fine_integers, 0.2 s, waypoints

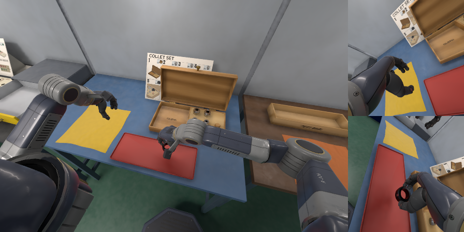R 398 125 84, 0 0 -100, 45 89 0, 43, tips 15 17 124, 24 75 125, 6 75 125, -10 40 60, -21 40 54. L 430 390 214, 0 0 -100, -99 -15 0, 47, tips 15 -16 124, 24 -78 126, 7 -78 125, -10 -40 66, -21 -39 59. Base. Head 14 49. Camera 109 21 646, 64 16 -75, 24 -97 0
39841,12516,8431,7279,30559,76,4284,1493,1734,12401,2377,7519,12524,569,7517,12502,-986,4048,6032,-2113,3991,5436,42986,38994,21400,23825,-20447,-42,4710,1523,-1595,12421,2422,-7771,12565,668,-7840,12532,-989,-4005,6578,-2097,-3933,5939,0,0,0,2466,8506

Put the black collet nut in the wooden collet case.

42216,9794,11107,8594,30218,32,2835,1690,3932,12005,2257,6401,12327,592,6498,12213,-991,4059,5819,-2091,4012,5307,42966,38989,21403,23827,-20448,-42,4729,1547,-1537,12421,2419,-7773,12563,667,-7884,12528,-997,-3996,6543,-2140,-3933,5875,-10,1,-1,2462,8503
